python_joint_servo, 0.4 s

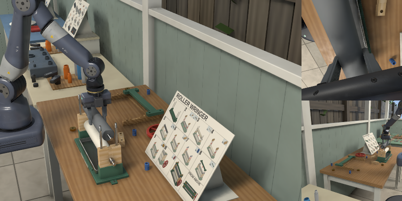R joints 33 26 105 0 48 57, 367 -198 177, -1 0 -100, 100 0 -1, 47. Torso joints 532. Base. Camera -2 -1599 898, 36 84 -41, 92 -40 -1
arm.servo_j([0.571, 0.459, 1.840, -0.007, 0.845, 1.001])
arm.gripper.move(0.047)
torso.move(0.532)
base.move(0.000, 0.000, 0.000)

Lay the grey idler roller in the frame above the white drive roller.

arm.servo_j([0.569, 0.472, 1.850, -0.007, 0.824, 1.012])
arm.gripper.move(0.037)
